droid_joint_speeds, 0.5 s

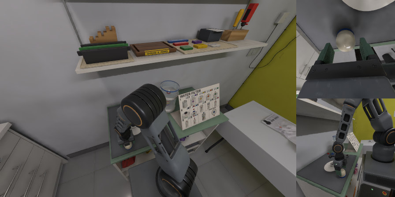R joints -32 25 132 0 24 32, 342 175 61, 0 0 -100, -1 -100 0, 72. Torso joints 511. Base. Camera 19 139 744, 69 -25 -68, -33 -94 0

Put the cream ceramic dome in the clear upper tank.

[0.00, 0.17, -0.03, 0.00, -0.15, 0.00, 0.24, 0.000, 0.000, 0.000, 0.000]
